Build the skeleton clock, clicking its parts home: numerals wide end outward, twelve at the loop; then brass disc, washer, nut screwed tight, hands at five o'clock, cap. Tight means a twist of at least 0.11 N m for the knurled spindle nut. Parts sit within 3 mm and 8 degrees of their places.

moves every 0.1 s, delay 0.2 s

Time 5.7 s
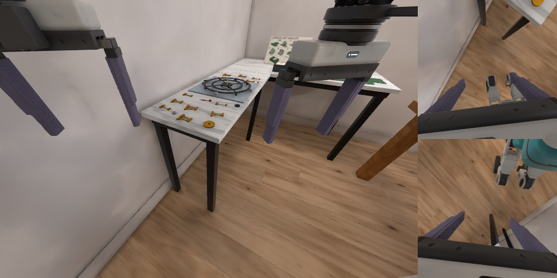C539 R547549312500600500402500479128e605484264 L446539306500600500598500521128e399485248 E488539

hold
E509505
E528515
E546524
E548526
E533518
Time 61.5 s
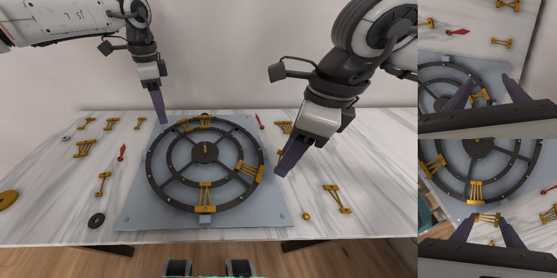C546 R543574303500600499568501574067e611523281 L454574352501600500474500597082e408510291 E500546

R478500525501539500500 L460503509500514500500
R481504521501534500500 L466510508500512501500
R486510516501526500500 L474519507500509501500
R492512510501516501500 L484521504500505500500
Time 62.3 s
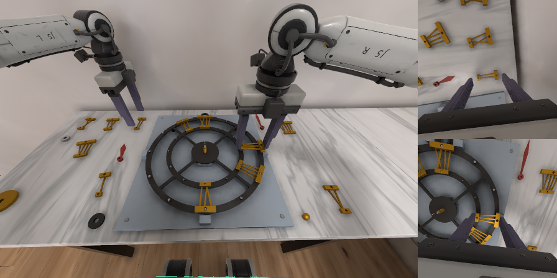C546 R530578318500600500600500502067e599522290 L430582357500600500502500600082e399517289 E500546

hold
L500500500
R500501499 L501503500
L501507500
R501504499 L500511500
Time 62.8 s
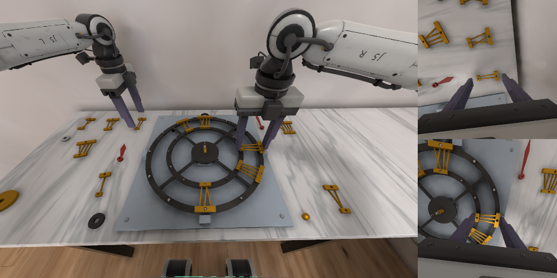C546 R530579318500600500600500502067e599522290 L430583357500600500502500600082e399517289 E500546

R501506500 L500514501
R500507500 L500512500
R500506500 L500507500
R500504500 L500503500
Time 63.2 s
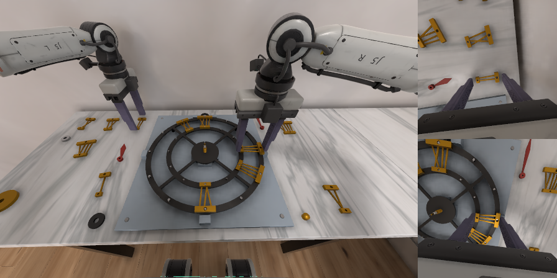C546 R530581317500600500600500502067e599523290 L430588358500600500502500600082e399519289 E500546

hold
hold
R500503500500500500500
L500500500500500500475
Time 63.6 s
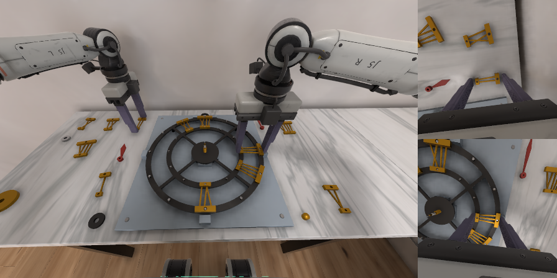C546 R530582318500600500600500502067e599523290 L430590358500600500502500600082e398520289 E500546

R500508500
R500512500
R500516500
R500518500
R500518500
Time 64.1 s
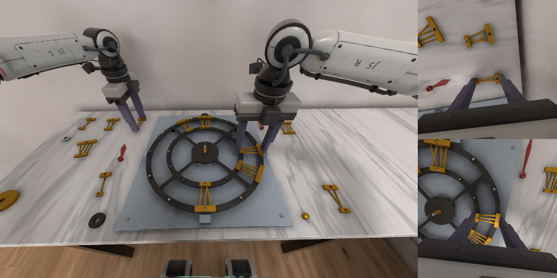C546 R530582318500600501600500502067e600524290 L430589358500600500502500600067e398520290 E500546

hold
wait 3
L501502503
hold
hold
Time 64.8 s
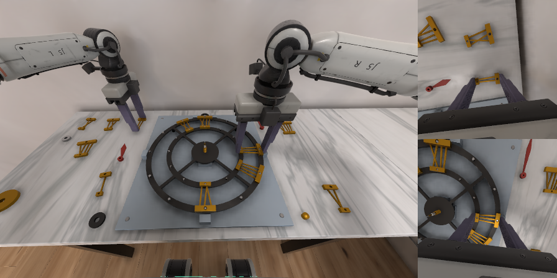C546 R530582318500600501600500502067e600524290 L430589358500600500502500600067e398520290 E500546

L500501502
hold
R500517500
R500512500
R500507500
R500503500
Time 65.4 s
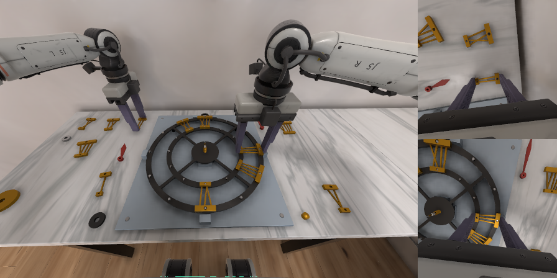C546 R530582318500600501600500502067e600524290 L430589358500600500502500600067e399520290 E500546

R500500500
R500499500
hold
hold
hold
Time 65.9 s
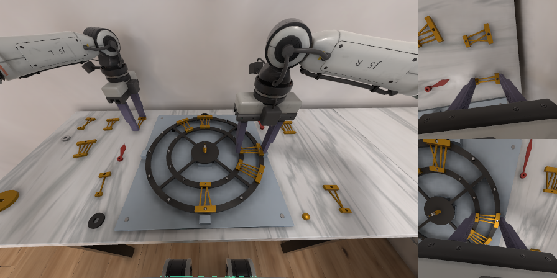C546 R530582317500600501600500502067e599524290 L430589358500600500502500600067e399520290 E500546

hold
L500501499
hold
hold
hold
R500500500500500500500
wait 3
R500500500500500500510
hold
hold
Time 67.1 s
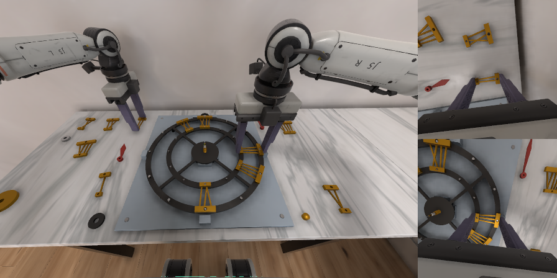C546 R530582317500600501600500502067e599524290 L430589358500600500502500600067e399520289 E500546

hold
R500497500 L500499499
R501490499499499500500 L501493499
R505484496499495500505 L506482499500502500500
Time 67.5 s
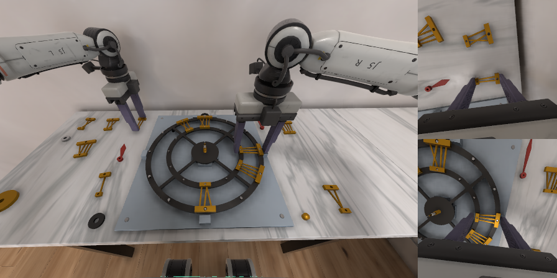C546 R530582317500600501600500502077e599524290 L430589358500600500502500600067e399520289 E500546

R513482491500489500500 L518468496500506500500
R521485486500482500500 L532464492500510500500
R526492482500477500500 L547474489500514501500
R529498481500474500500 L557486487500517500500
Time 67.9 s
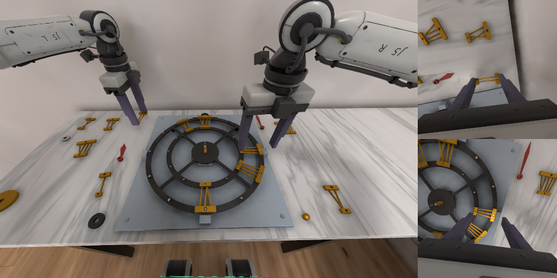C546 R534575315500600500599500514082e602522288 L436579356500600500508500600067e400516289 E500546

R531501480499473500500 L561495485500518500500
R530500479499473500500 L561499485500518500500e530494510
R530500479500472499500 L561501486500519500500e534495510
R530501479500472499500 L561500485500519499500e535497509
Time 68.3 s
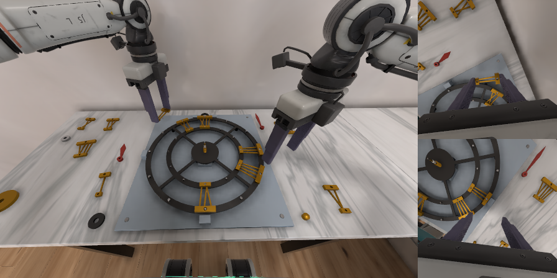C546 R549574305499600500583500556082e616525276 L464574349499600500537500593067e414511294 E500546

R530501479499473500500 L561500485499518499500
R530500480499473500500 L560500486499518499500
R530500480500473499500 L561500485500519499500
R530503479500473499500 L561501485501519500500
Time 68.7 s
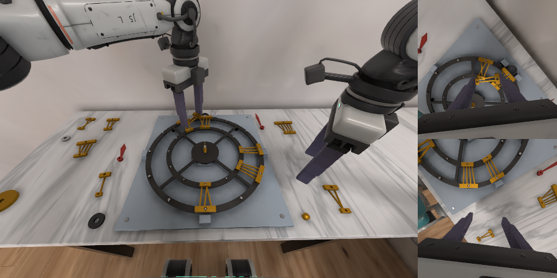C546 R562574296499600500552500585082e626529263 L491574343500600499562501579067e432511298 E500546

R530509479499473500500 L560504486501518500500
R527514482499475500500 L555507487500516499500
R521518486499480499500 L543510490500513499500
R514517490500487499500 L528511494500509499500
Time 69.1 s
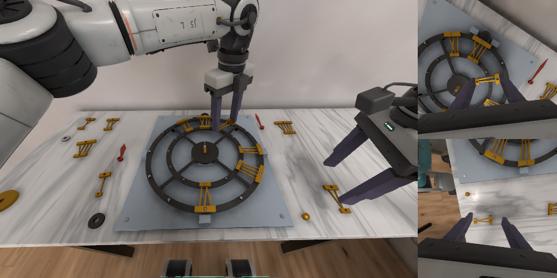C546 R575577287499600500514500599082e633533245 L517575336499600500581501559067e454514297 E500546

R507511495500494500500 L513508497
R502506499500498500500 L504504499501501500500
hold
L500501500500500500500
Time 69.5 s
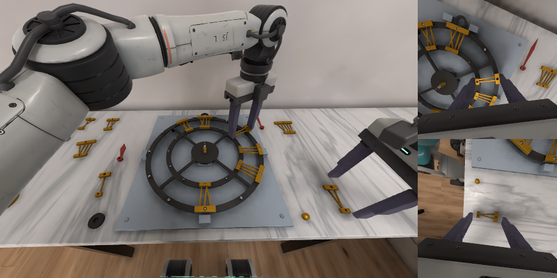C546 R579583284500600500502500600082e635535238 L525579334500600500586500552067e461516296 E500546

hold
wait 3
L499499500
R500499501
L500499500
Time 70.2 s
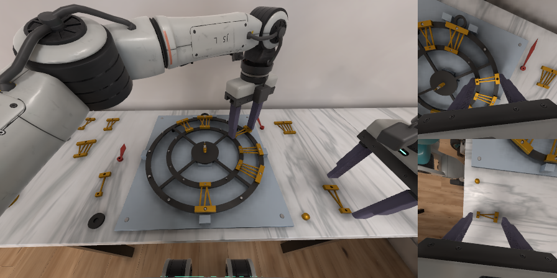C546 R579583284500600500502500600082e635535238 L525579334500600500586500552067e461516296 E500546

hold
hold
R500504499 L500501501
R500508499 L499502501
R500512500 L499504500
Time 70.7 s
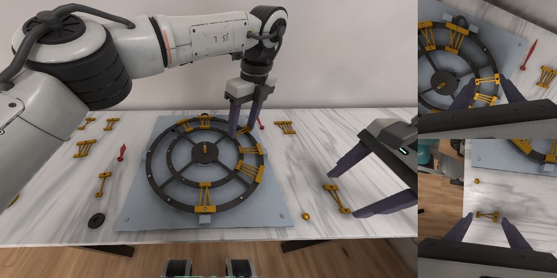C546 R579583284500600500502500600082e635535239 L525579334500600500586500552067e460516296 E500546

R500514500 L500506500
R500511499 L500508500
R500507500 L500507500
hold
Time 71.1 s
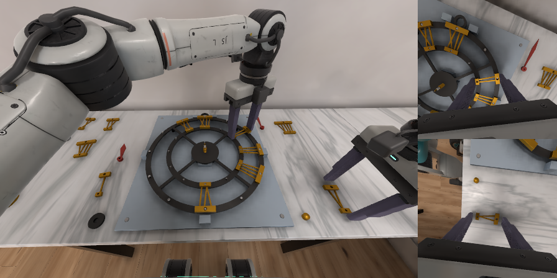C546 R579588284500600500502500600082e636536237 L525581335500600500586500552067e460517297 E500546

R500501500
hold
hold
R500500500500500500475 L500509500
L500515500
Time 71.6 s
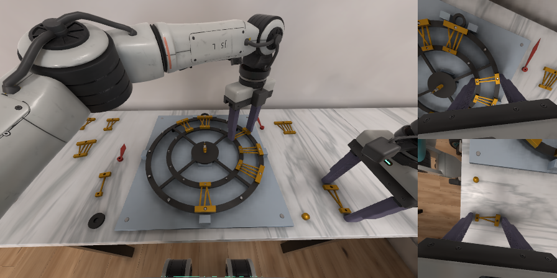C546 R579589284500600500502500600082e636536237 L525582335500600500586500552067e460517297 E500546

L500520500
L500523500
hold
hold
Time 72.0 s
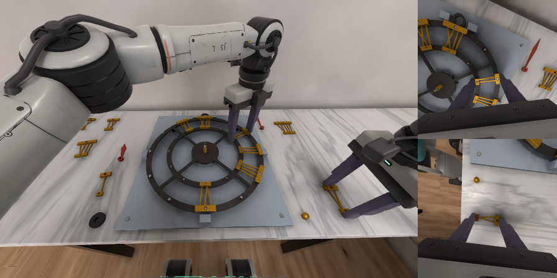C546 R579590284500600501502499600067e636536237 L525583335501600501586499552068e460518298 E500546

hold
L499515500
L500508500
L500503500
L500499500
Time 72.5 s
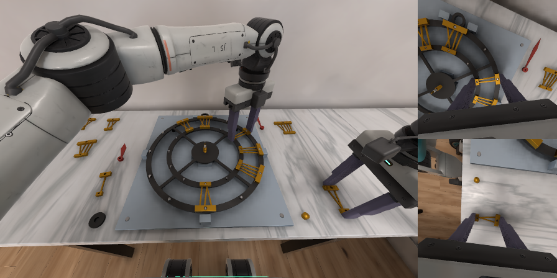C546 R579589284500600500502500600067e636536237 L525583335500600501586499552067e460518298 E500546

L500498500
hold
hold
L500500500500500500500
hold
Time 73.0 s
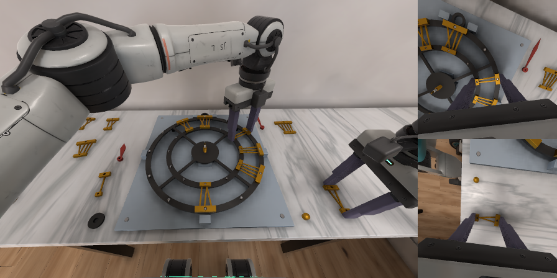C546 R579589284500600500502500600067e636536237 L525583335500600501586499552067e459518297 E500546

hold
hold
L500500500500500500510
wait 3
L500500500
R500496500 L498494499499499500500
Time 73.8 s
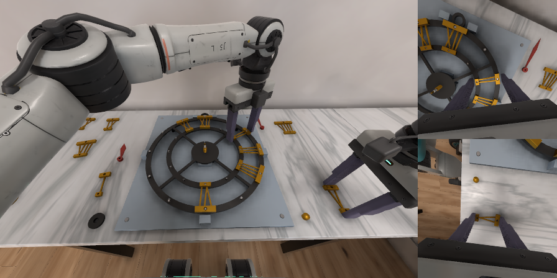C546 R579589284500600500502500600067e636536237 L525583335500600501586499552077e459518297 E500546

R499489500499501500500 L495487498499498501505
R493475501500508500500 L485474494500495500500
R485464501500517500500 L471462488500490500500
R476468501500527500500 L458464483500485500500
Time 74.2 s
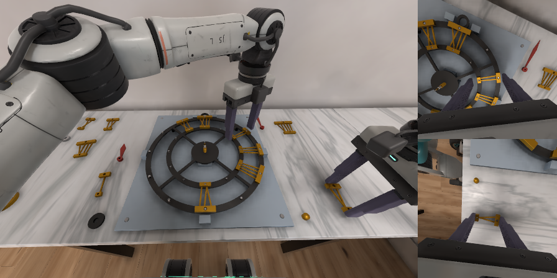C546 R577584284500600500507500600067e635535239 L522576333500600500583500555082e456514297 E500546

R468481502500535500500 L451476479499482500500
R464492503500540500500 L447488478499480500500
R463497502500542500500e483486536 L446497478499480500500
R464500501500542501500 L446503477499480500500e444494486
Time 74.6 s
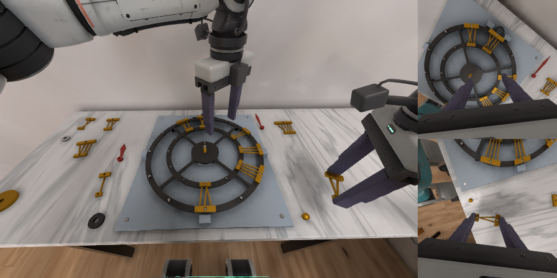C546 R567574285500600500547500588067e631532252 L504565326500600501569499572082e439506296 E500546

R464500502500542501500 L446507477499480501500e446496482
R463500502500542501500 L446511477499480501500e447502480
R463500502500542500500 L445514477498480501500e448506477
R464500502500543500500 L446515477499480500500e450509473
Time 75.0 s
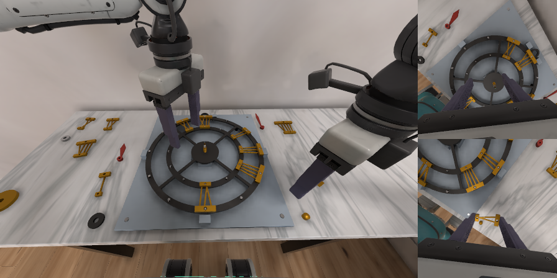C546 R551573286500600500591500542067e623525267 L481566316500600501544499590082e413503290 E500546

R464500502500543501500 L446516477499480500500e451512469
R463501502501542501500 L446516478499480501500e454515466
R463501502501542500500 L446515478499481501500e457518462
R464503502500541500500 L447515477499481501500e460521458
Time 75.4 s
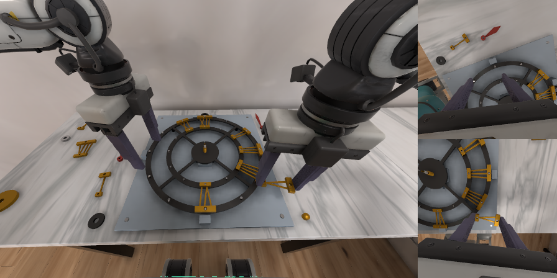C546 R534574286500600500598500479067e610518280 L457573306501600501515499599082e390507278 E500546

R465506502500540501500 L448514478499481500500e464525455
R471509502500534501500 L457514482499484500500e473524461
R478509501500526501500 L468513487499488501500e482517470
R488508501500515500500 L482509493500493501500e492511484
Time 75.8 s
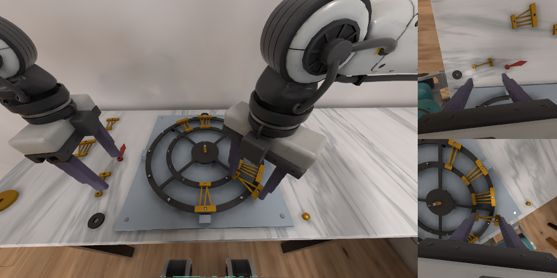C546 R517576287500600500564499423067e592510290 L432580296501600500483500599082e369520255 E500546

R496504501500506500500 L493504497500498501500
R499502500 L498502499
hold
hold
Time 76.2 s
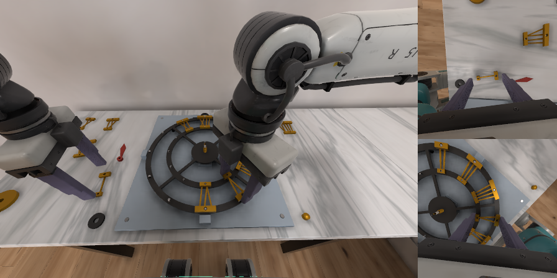C546 R514578288500600500552500415067e589509291 L427583294500600500477500597082e366523250 E500546

R500501499 L500503500
R500502499501501500500 L501507500
R500505500 L501512500
R500506500 L500513500
